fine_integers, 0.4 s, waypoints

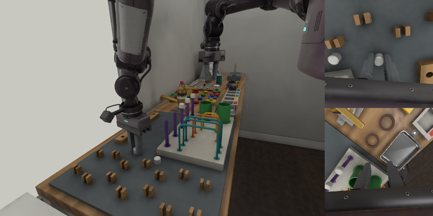R 406 -306 189, 1 0 -100, -70 -71 0, 30. L 548 125 27, 0 0 -100, 97 -25 0, 19. Base. Camera 249 496 327, 44 -83 -33, -89 -45 -5
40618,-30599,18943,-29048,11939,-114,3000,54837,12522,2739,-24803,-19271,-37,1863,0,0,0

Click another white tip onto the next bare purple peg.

40589,-30595,18959,-29061,11944,-120,3000,52620,9352,10005,-24799,-19277,-39,0,-4,-11,1
